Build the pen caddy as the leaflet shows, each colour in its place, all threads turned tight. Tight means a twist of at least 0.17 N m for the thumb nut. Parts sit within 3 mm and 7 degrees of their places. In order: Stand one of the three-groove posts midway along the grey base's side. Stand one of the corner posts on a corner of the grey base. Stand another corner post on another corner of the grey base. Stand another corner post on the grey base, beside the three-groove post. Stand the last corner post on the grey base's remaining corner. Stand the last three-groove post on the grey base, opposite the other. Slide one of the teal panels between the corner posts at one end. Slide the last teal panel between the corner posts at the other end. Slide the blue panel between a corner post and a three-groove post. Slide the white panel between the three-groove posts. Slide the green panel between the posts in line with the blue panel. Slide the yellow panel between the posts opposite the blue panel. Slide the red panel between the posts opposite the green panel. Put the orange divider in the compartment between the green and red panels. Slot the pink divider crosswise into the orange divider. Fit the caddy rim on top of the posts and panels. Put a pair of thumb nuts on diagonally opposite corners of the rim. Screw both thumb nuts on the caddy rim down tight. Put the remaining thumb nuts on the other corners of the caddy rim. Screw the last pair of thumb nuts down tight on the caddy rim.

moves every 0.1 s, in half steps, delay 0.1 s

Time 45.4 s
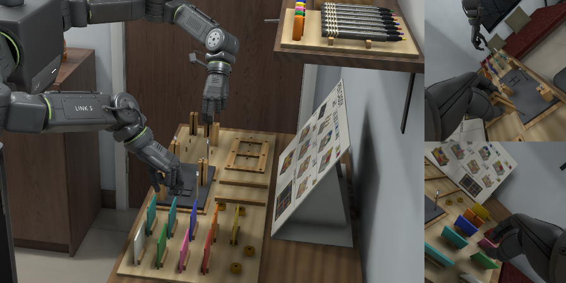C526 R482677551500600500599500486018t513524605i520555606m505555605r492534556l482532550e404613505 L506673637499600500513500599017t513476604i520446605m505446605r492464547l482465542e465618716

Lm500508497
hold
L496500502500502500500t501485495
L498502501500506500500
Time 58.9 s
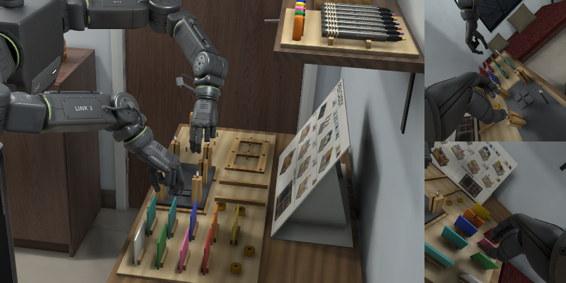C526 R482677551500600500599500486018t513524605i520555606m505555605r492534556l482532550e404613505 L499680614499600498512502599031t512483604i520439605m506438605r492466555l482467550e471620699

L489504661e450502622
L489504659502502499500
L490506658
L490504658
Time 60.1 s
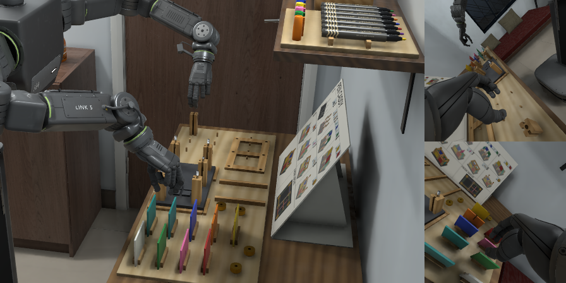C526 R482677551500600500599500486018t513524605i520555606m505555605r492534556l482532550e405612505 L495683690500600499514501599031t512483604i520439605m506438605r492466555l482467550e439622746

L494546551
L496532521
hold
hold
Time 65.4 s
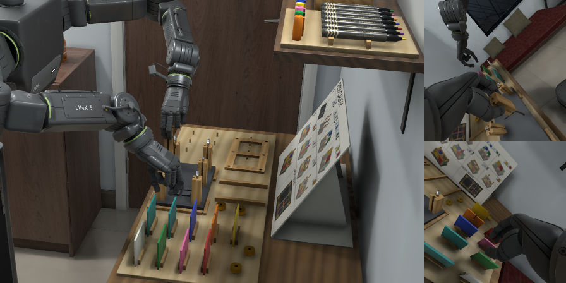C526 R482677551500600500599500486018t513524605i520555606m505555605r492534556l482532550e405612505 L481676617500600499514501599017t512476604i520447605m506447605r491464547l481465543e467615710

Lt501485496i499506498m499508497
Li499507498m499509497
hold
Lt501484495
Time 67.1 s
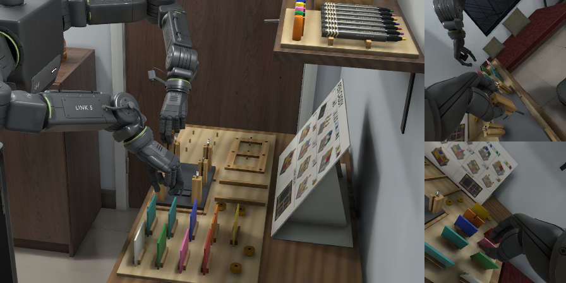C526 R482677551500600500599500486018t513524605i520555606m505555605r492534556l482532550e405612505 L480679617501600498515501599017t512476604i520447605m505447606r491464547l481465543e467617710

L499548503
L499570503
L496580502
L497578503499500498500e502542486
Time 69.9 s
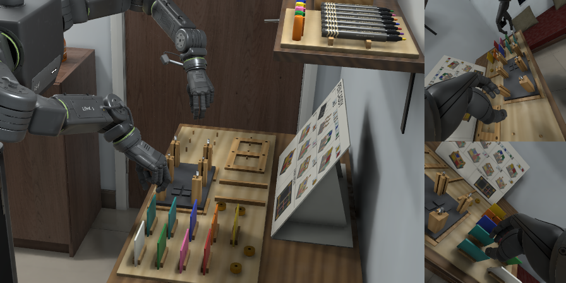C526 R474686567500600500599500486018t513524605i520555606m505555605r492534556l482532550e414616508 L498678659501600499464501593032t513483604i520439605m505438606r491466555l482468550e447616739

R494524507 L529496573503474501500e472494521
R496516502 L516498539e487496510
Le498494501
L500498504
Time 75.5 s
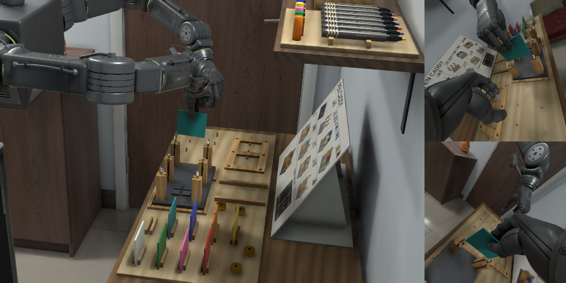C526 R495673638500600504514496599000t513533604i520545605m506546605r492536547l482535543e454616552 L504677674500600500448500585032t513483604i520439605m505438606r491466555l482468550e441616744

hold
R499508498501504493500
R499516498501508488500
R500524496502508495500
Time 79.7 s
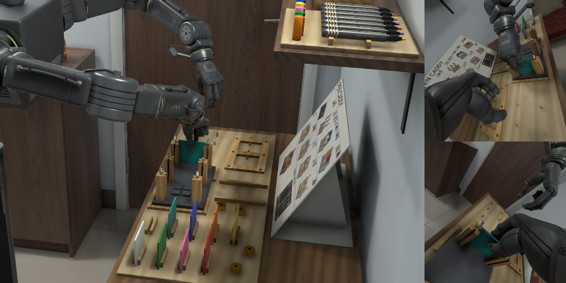C526 R495696638507600504517495598001t513532604i520545605m506546605r492536547l482535543e454626554 L504677674500600500448500585032t513483604i520439605m505438606r491466555l482468550e441616744

R497508499i500501500m500502500
Rt500498500i500502500m500502500
Rt500498500i500503500m500503500
Rt500495500i500506500m500505500r500500501l500500501
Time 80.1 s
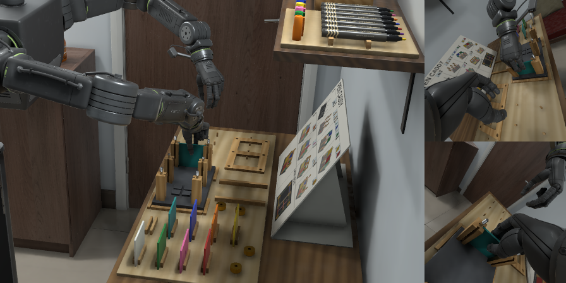C526 R495698639507600504517495598004t513531605i520547606m506548605r492536547l482535543e454628554 L504677674500600500448500585032t513483604i520439605m505438606r491466555l482468550e441616744

Rm500505500r500499504
Rr500499503l500498504
Rr500499505l500499503
Rt500499500r500499504l501499505
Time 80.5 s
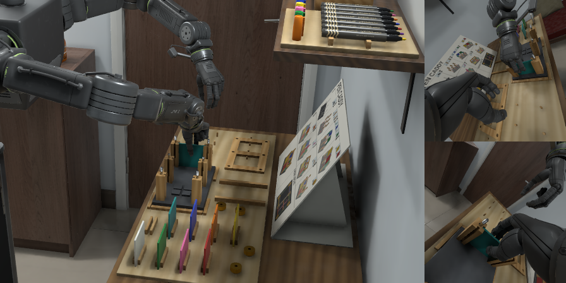C526 R495698639507600504517495598014t513526604i520553606m506553605r492535551l482534545e454628554 L504677674500600500448500585032t513483604i520439605m505438606r491466555l482468550e441616744

R498482496r500499504
R497454497r500500502l501499502
R497424493500504500500t500498500i500502500m500502500r500500501l500500501e501448488
R494402483500508500500l500500501e496430476 Le505496496
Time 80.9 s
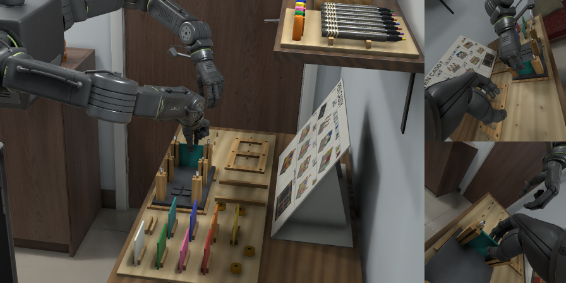C526 R495694638507600504517495598015t513526604i520553606m506553605r492534555l482533549e454627554 L504677674500600500448500585032t513483604i520439605m505438606r491466555l482468550e441616744

R493412455498526501500e483414457
R489440417499550503500e467404438
R483474385500570504500e455412424
R477492366502580505500
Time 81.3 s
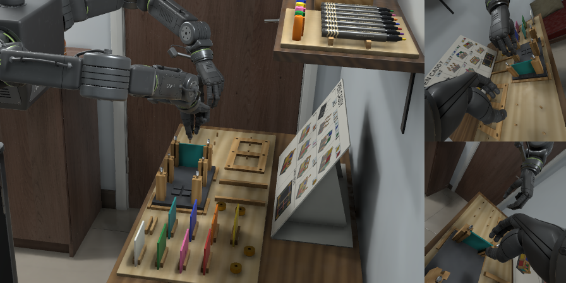C526 R494681630507600502534496594018t512524604i520555606m506555605r492534555l482533550e452613548 L504677674500600500448500585032t513483604i520439605m505438606r491466555l482468550e441615744

R476498359503584507500
R476502359504588505500
R480504358502590505500
R481504357502590504500
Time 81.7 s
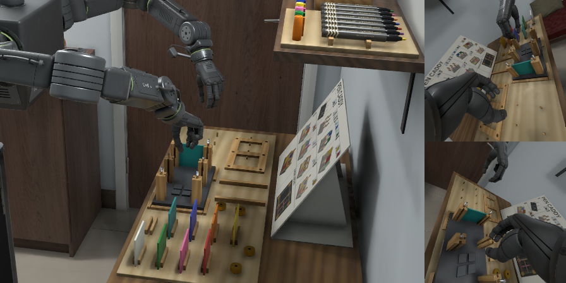C526 R491681607504600501573496568018t512524604i520555606m506555605r492534555l482533550e442607532 L504677674500600500448500585032t513483604i520439605m505438606r491466555l482468550e441615744

R481504355500590504500e423526423
R481504355500590504500e426516435
R480510358500588504500e436514450
R481518366500588504500
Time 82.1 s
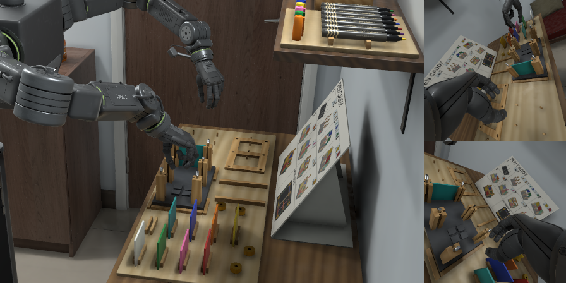C526 R488682584502600501597497524018t512524604i520555606m506555605r492534555l482533550e429612518 L504677674500600500448500585032t513483604i520439605m505438606r491466555l482468550e441615744

R484532391500572504500
R488548424497546503500
R491550456497522503500
R495534480
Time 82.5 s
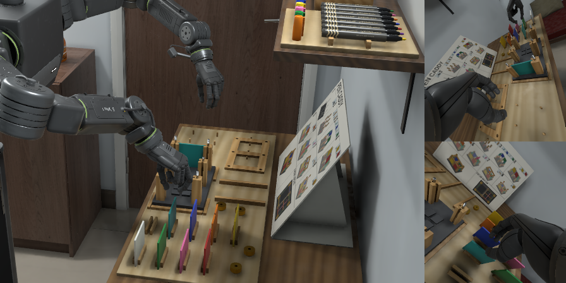C526 R486687567500600501599500488018t512524604i520555606m506555605r492534555l482533550e421616512 L504677673500600500448500585032t513483604i520439605m505438606r491466555l482468550e441615744

R497516493
hold
hold
hold
hold
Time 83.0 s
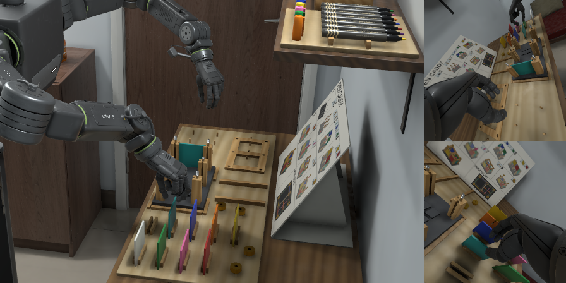C526 R486690566500600500599500486018t512524604i520555606m506555605r492534555l482533550e421618512 L504677674500600500448500585032t513483604i520439605m505438606r491466555l482468550e441615744

hold
R500498500
R501498502
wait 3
R496522502
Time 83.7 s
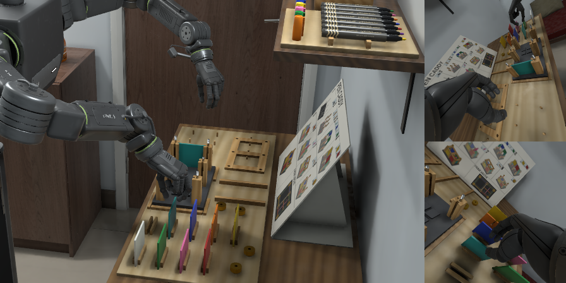C526 R486690566500600500599500486018t512524604i520555606m506555605r492534555l482533550e421618512 L504677674500600500448500585032t513483604i520439605m505438606r491466555l482468550e441615744

R496542502t500503500i500496500m500497500
R496558500t500505500i500494500m500495500
R496556500501502497500t500505500i499494500m500495500e512524508
R496540500t500505500i499494500m500495500e510518507
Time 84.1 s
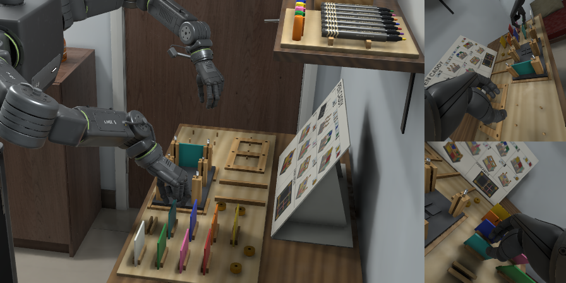C526 R486696566500600500599500486013t513526604i520552606m506553605r492534555l482533550e422621513 L504677674500600500448500585032t513483604i520439605m505438606r491466555l482468550e441615744

Rt500504500i500494500m500495500
R498508501500500500500t500504500i500493500m500495500
Rt500505500m500494500
R497500499t500502499m499499499
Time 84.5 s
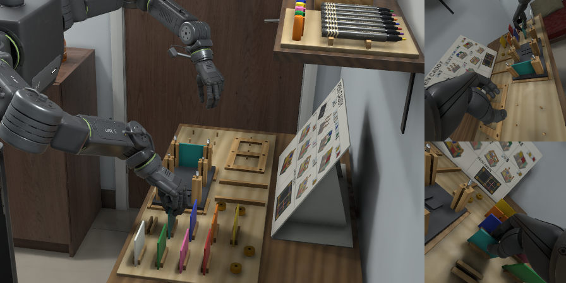C526 R486701566501600500599499485003t513531605i520546606m506547605r492534555l482533550e423623514 L504677674500600500448500585032t513483604i520439605m505438606r491466555l482468550e441615744

Rt501507497i499496498m499499498l500500499
R497484499t502513495i499496498m499498498r500500497l500500498
R497458499m500497498
R498422501t501510496m500498499l501500498
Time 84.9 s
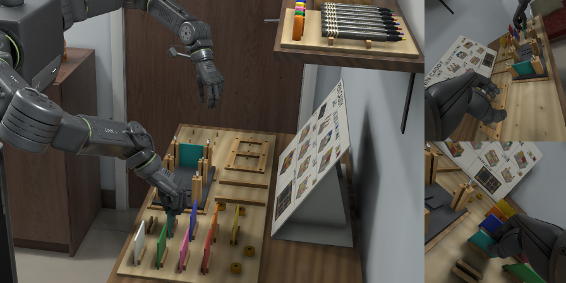C526 R486701566500600500599500485000t513531605i520543606m505544604r492534554l482533549e423623513 L504677674500600500448500585032t513483604i520439605m505438606r491466555l482468550e441615744

R498388501t501510497r500500498l501501498e479446488
R498376505i499498499m500497499r500500498e483440492
R499382513t502509497r500500498l500500498e490444498
R499408522500486500500i499499499r500500498l500500498e494458501
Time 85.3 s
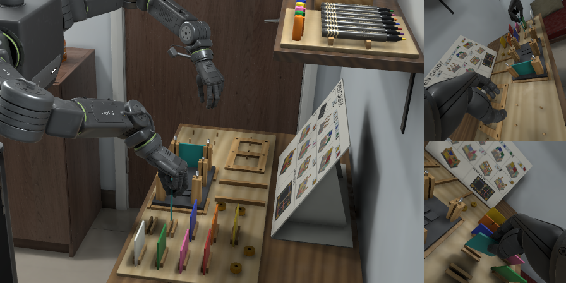C526 R486685566501600500599499485000t512531604i520541605m505545604r492534551l483534547e420616512 L504677674500600500448500585032t513483604i520439605m505438606r491466555l482468550e441615744

R499438527500462500500t503509497r500500498e488472497
R501462530502440499500r500501498l500500498e484482494
R502476534501424497500l500501499
R502484539501418497500
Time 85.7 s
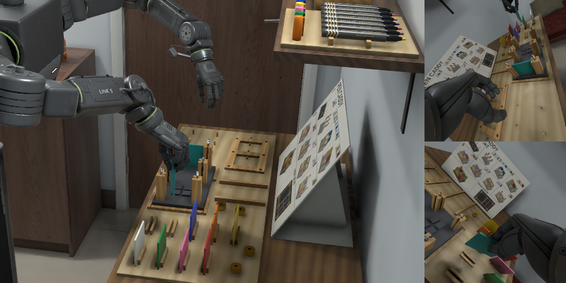C526 R486673571500600500600500502000t512531604i519542605m505545605r492534549l482534544e418610511 L504677674500600500448500585032t513483604i520439605m505438606r491466555l482468550e441615744

R502490543503416497500
R504496547503416497500i500499499r500501499l500500499
R505498550503414497500
R505498550503414497500
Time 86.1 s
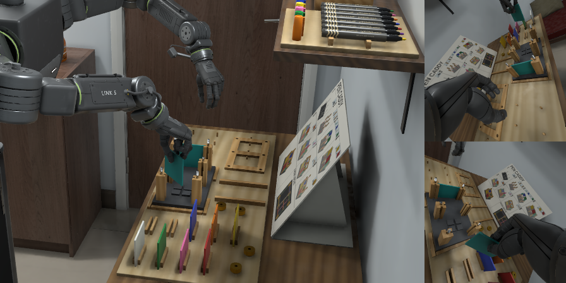C526 R487671577501600501588499547000t512531604i519542605m505545604r492535548l482535544e418608511 L504677673500600500448500585032t513483604i520439605m505438606r491466555l482468550e441615744

R503498551503414497500
R503498551503414497500
R504498553504414498500
R503502549504420498500
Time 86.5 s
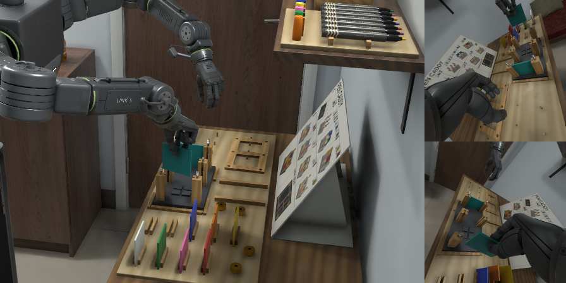C526 R488671585501600502556498582000t512531604i520542605m505545605r492535547l482534543e424609514 L504677674500600500448500585032t513483604i520439605m505438606r491466555l482468550e441615744

R500508544504432498500e550530537
R499512531504450498500i500500499m499496498
hold
hold
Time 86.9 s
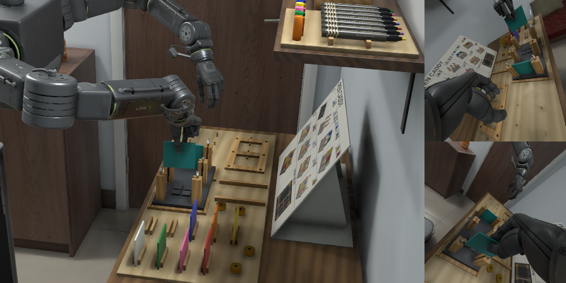C526 R488673593500600504520496598000t512531604i520542605m505545604r492535547l482534543e432615520 L504677674500600500448500585032t513483604i520439605m505438606r491466555l482468550e441615744

hold
hold
hold
hold
hold
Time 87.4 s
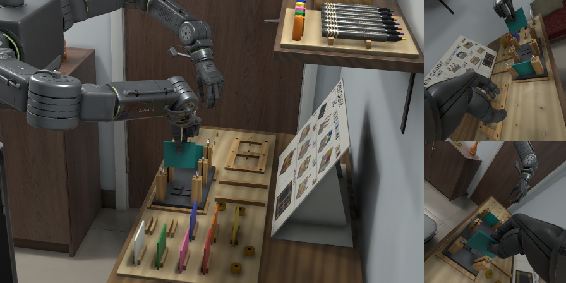C526 R488673594500600504515496599000t512531604i520542605m505545604r492535547l482534543e433615521 L504677674500600500448500585032t513483604i520439605m505438606r491466555l482468550e441615744

hold
R497500497
hold
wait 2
R499504503498512501500
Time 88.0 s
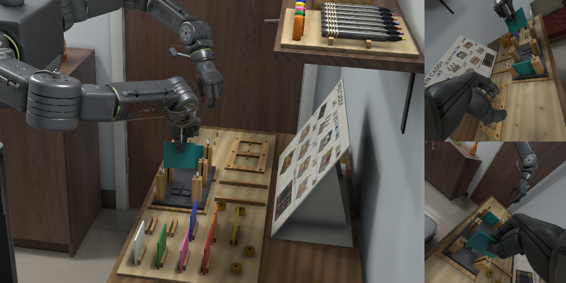C526 R488673593500600504515496599000t512531604i520542605m505544604r492535547l482534543e433616521 L504677674500600500448500585032t513483604i520439605m505438606r491466555l482468550e441615744

R501510506495522502500
R501520508495522509500
R502524505498516514500
R503520503499508513500
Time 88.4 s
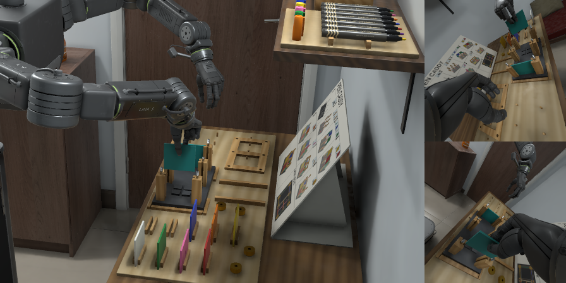C526 R489676594497600502524499597000t512531604i520542606m505544604r492535547l482534543e433615521 L504677674500600500448500585032t513483604i520439605m505438606r491466555l482468550e441615744

hold
hold
hold
hold
hold
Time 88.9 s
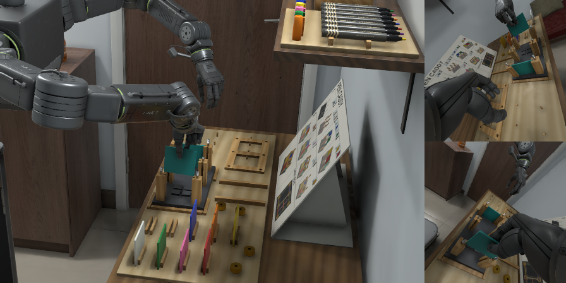C526 R489678594493600502527500596000t512531604i520542606m505544604r492535547l482534543e435616523 L504677674500600500448500585032t513483604i520439605m505438606r491466555l482468550e441615744

hold
R497502499502500499500
R497504497504500500500
R497506497
R497508499
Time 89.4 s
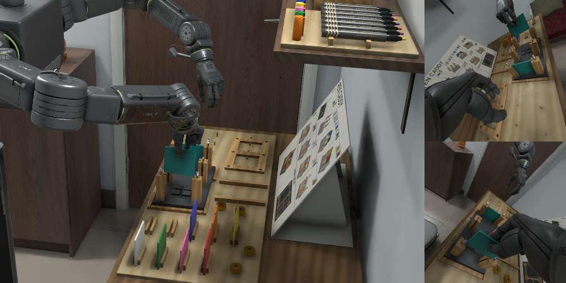C526 R489678594493600503527499596000t512531604i520542606m505544604r492535547l482534543e435616522 L504677674500600500448500585032t513483604i520439605m505438606r491466555l482468550e441615744

R501508497
R502506499499500498500
R499506498499500494500
R494506501498500490500
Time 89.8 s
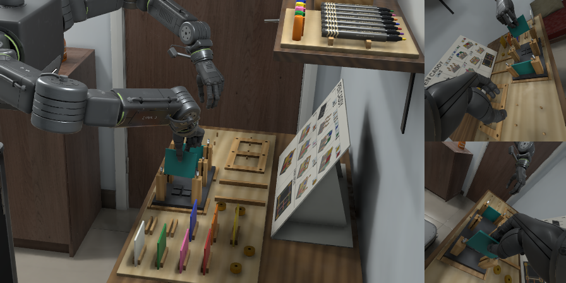C526 R489680594493600504526498596000t512531604i520543606m505544604r492535547l482534543e435618522 L504677674500600500448500585032t513483604i520439605m505438606r491466555l482468550e441615744

R491506500499500487500
R489506500500500489500
hold
hold
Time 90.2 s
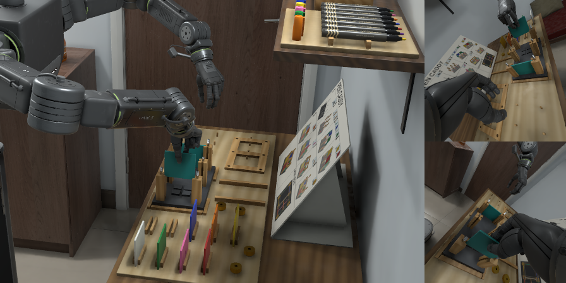C526 R489681594498600503526497596000t512531604i520543606m505544604r492535547l482534543e433617521 L504677674500600500448500585032t513483604i520439605m505438606r491466555l482468550e441615744

hold
hold
R497522499
R497542499500498500500e511520510
R497560499e511524510
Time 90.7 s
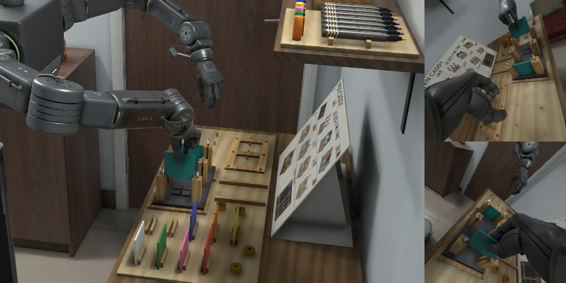C526 R489682594500600503526497596000t512531604i520543606m505544604r492535547l482534543e433618521 L504677674500600500448500585032t513483604i520439605m505438606r491466555l482468550e441615744

R500564500500496500500
R500564500
R500558500t502507498m500497498
R497542499500498500500t501502500i500499500m500499500
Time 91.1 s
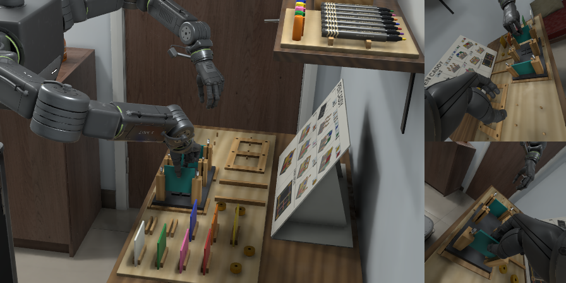C526 R489692594499600503525497597000t512531604i520543606m505544604r492535547l482534543e435623523 L504677674500600500448500585032t513483604i520439605m505438606r491466555l482468550e441616744

R497524499t500499500i500501500m500501500
Rt500499500i500502500m500502500
Rt500498500m500502500
Rt500498500i500503501m500503500
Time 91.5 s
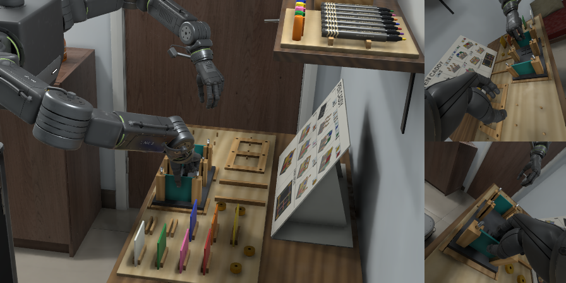C526 R489697594499600503524497597003t512529605i520544606m505546604r492535547l482534543e435626524 L504677674500600500448500585032t513483604i520439605m505438606r491466555l482468550e441616744

Rt500495499i499507500m500506500r500500501l500500501
Rt500496499i499511500r500500503l501498503
Rt500498500i500508500m500504501r500499503l500499505
Ri501503500r500499506l500499503
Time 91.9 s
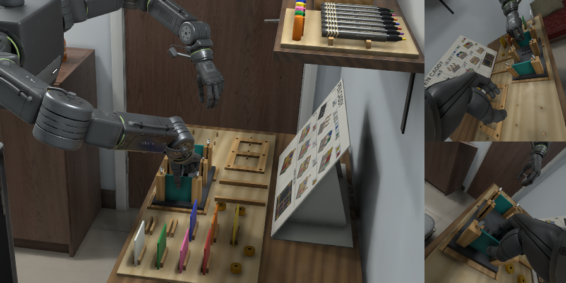C526 R489698594499600503524497597012t512525604i519550606m505551604r492535549l482534544e435626524 L504677674500600500448500585032t513483604i520439605m505438606r491466555l482468550e441616744

R497482499i501499499
R497454499i500499499r500499504l500500501
R498428496
R499410494l500500501e491458489
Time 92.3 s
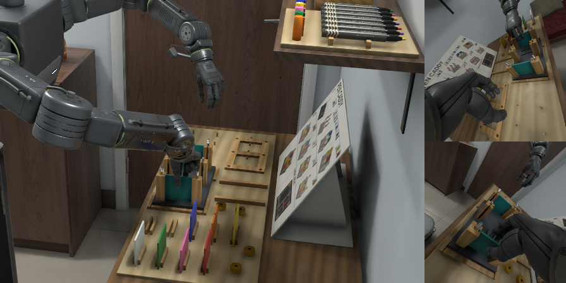C526 R489695594499600503524497597015t512525604i520553605m505553605r492534554l482533547e435625523 L504677674500600500448500585032t513483604i520439605m505438606r491466555l482468550e441616744

R502416484500516500500t500499500i500501500m501502500l501500502e484452485 Le505494496
R506440471500542500500e475444478
R510468458498566501500i500501500e470446478 Le505502498
R514486448498580501500m500501500l500500501e472444482
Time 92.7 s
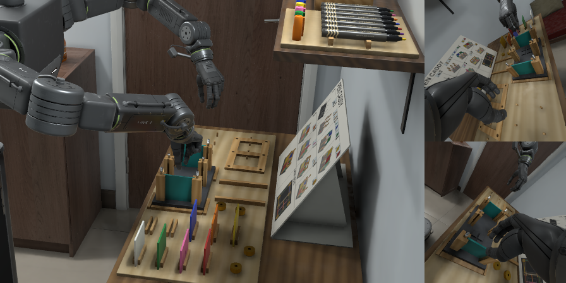C526 R490682592499600503532497595017t512524604i520554605m505554605r492533555l482533549e432617520 L504677674500600500448500585032t513483604i520439605m505438606r491466555l482468550e441615744

R516498442498586501500e473452484
R517502440498588501500e476462487
R517502440498588501500e482482489
R517502440500590500500e483500488
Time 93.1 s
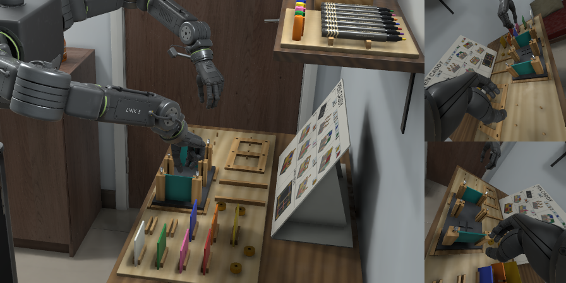C526 R492681584500600502567499575018t512524604i520555605m506555605r492533555l482533550e427609517 L504677674500600500448500585032t513483604i520439605m505438606r491466555l482468550e441615744

R518502439499590498500
R518504439497592499500
R518510443497588499500
R516518449497584499500
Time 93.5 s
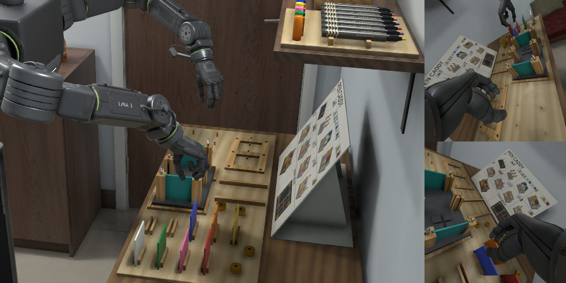C526 R495682573499600501596500528018t512524604i520555605m505555605r492533555l482533550e425610515 L504677674500600500448500585032t513483604i520439605m505438606r491466555l482468550e441615744

R512530459497566499500e521522512
R508544470497542499500e522522514
R504544480
hold
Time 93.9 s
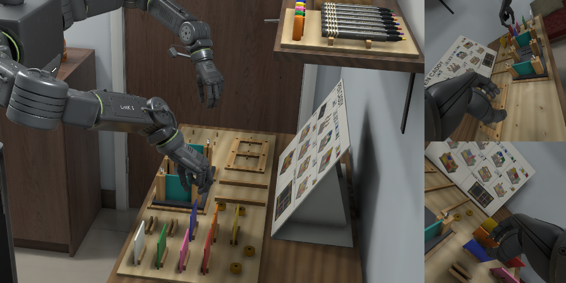C526 R498686566500600500599500489018t512524604i520555605m505555605r492533555l482533550e427614516 L504677674500600500448500585032t513483604i520439605m505438606r491466555l482468550e441615744

R498514496
hold
hold
hold
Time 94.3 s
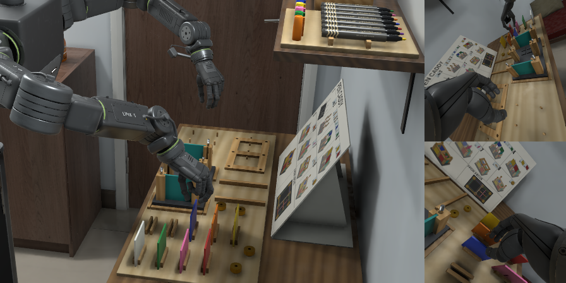C526 R498690565500600500599500486018t512524604i520555605m505555605r492533555l482533550e428615517 L504677674500600500448500585032t513483604i520439605m505438606r491466555l482468550e441615744

R497520499
R497542499500498500500t500503500i500497500m500497500
R497556499t500505500i500495500m500495500
R497556499i500495500m500495500
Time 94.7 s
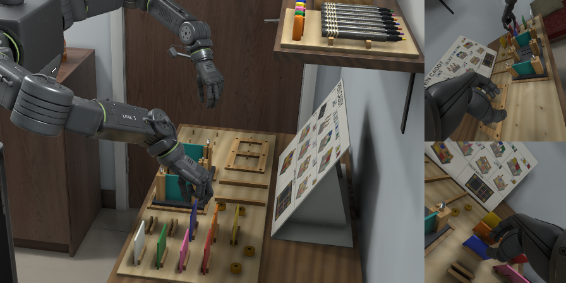C526 R498693565500600499599500486017t512525604i520554605m505554605r492533555l482533550e428617517 L504677674500600500448500585032t513483604i520439605m505438606r491466555l482468550e441615744

R497540499t500504500i500494500m500495500
Rt500504500i500494500m500495500
Rt500504500i500494500m500495500
R497500499502500499500t500504500i500495500m500494500
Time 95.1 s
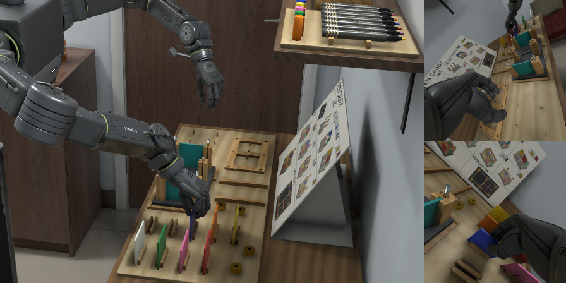C526 R498701564500600500599500486005t512530604i520547606m506548605r492533555l482533550e429621518 L504677674500600500448500585032t513483604i520439605m505438606r491466555l482468550e441615744

Rt500502499i500498499m500499499
Rt501507497i499497498m499498498r500500499l500500499
Rt501511496i498495497m499497497r500500498l500500498
R498484501t502512496i499496498r500500497
